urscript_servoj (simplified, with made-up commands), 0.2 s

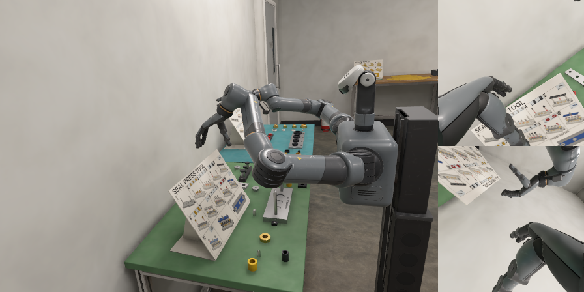R joints 51 88 -28 125 54 -30 -22, 631 -197 440, 96 -12 -24, 16 97 18, 96, tips 17 -13 122, 29 106 123, 6 107 125, -18 107 121. L joints 88 57 -50 106 71 -97 63, 599 93 355, 0 0 -100, -100 0 0, 96, tips 17 13 122, 29 -106 123, 6 -107 125, -18 -107 121. Torso joints 623. Base. Camera 201 1117 721, 33 -89 -33, -94 -32 -10
right: servoj([0.8974, 1.5426, -0.4877, 2.1832, 0.9400, -0.5175, -0.3914])
right: rq_move(0)
right: set_thumb([0.017, -0.013, 0.122])
right: set_index([0.029, 0.106, 0.123])
right: set_middle([0.006, 0.107, 0.125])
right: set_ring([-0.018, 0.107, 0.121])
left: servoj([1.5307, 0.9866, -0.8660, 1.8457, 1.2473, -1.6973, 1.1068])
left: rq_move(0)
left: set_thumb([0.017, 0.013, 0.122])
left: set_index([0.029, -0.106, 0.123])
left: set_middle([0.006, -0.107, 0.125])
left: set_ring([-0.018, -0.107, 0.121])
set_torso([0.623])
set_base([0.000, 0.000, 0.0000])

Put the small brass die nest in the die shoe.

right: servoj([0.9755, 1.5309, -0.4782, 2.1888, 1.1937, -0.7571, -0.1780])
right: set_index([0.029, 0.106, 0.124])
left: servoj([1.5290, 0.9872, -0.8661, 1.8476, 1.2467, -1.6960, 1.1078])
set_torso([0.624])
set_base([0.000, 0.000, -0.0002])
